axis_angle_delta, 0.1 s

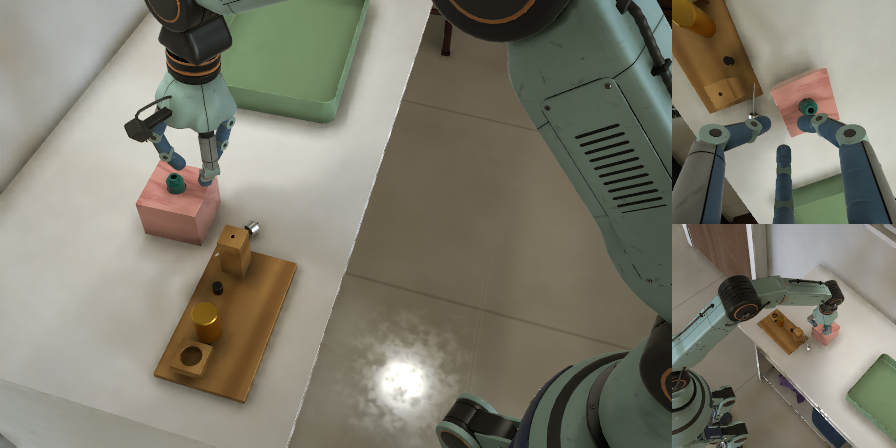R 562 40 131, 4 9 -99, 87 -49 -2, 35, tips 0 -25 146, 22 13 146, -22 13 147. Base. Camera 120 394 733, 32 -51 -80, -81 -59 5

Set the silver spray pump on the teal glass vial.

position: -0.4 -0.1 -0.1; rotation: 0.14 0.13 -0.98 9.2; thumb: 0.0 0.0 0.0; index: 0.0 0.0 0.0; middle: 0.0 0.0 0.0
